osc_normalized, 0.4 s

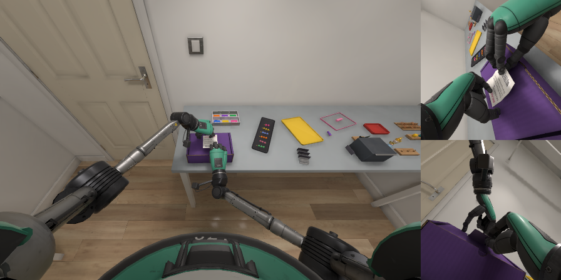R 509 -10 100, 90 9 -42, 42 0 91, 0, tips 16 41 124, 20 52 126, 5 50 125, -12 47 122, -28 49 109. L 586 26 90, 37 6 -93, -12 99 2, 25, tips 15 -18 124, 15 -73 124, 6 -43 74, -10 -40 66, -22 -39 60. Base. Head 0 48. Camera 84 0 641, 66 0 -75, 0 -100 0

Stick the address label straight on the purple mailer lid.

[0.000, 0.000, 0.000, 0.000, 0.000, 0.000, 1.00, -0.009, -0.010, 0.005, 0.000, -0.012, -0.002, 0.000, 0.000, 0.000, 0.000, 0.000, 0.000, 0.000, 0.000, 0.000, -0.002, -0.080, 0.079, -0.106, -0.012, -0.005, 0.45, 0.000, 0.000, 0.000, 0.001, -0.008, 0.005, 0.000, 0.000, 0.000, 0.000, 0.000, 0.000, 0.000, 0.000, 0.000, 0.000, 0.000, 0.000, 0.000, 0.000]
